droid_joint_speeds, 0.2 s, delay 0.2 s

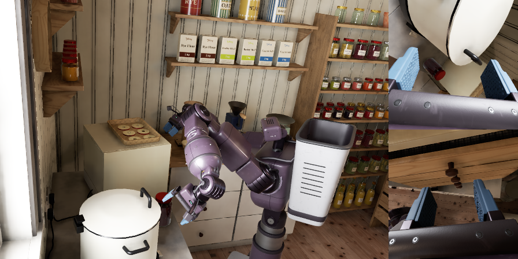R joints 67 37 -25 82 -104 77 -16, 736 -100 1206, 37 63 -69, 86 -51 -1, 57. L joints 130 42 96 125 92 95 -42, 278 618 1263, 68 8 -73, 72 9 68, 94. Torso joints 262. Camera -197 1573 1999, 39 -84 -37, -88 -46 11

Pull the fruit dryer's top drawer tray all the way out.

[-0.05, -0.15, -0.13, -0.12, -0.14, -0.20, -0.02, 0.51, 0.00, 0.00, -0.01, 0.01, 0.00, 0.00, -0.01, 0.00, 0.000]
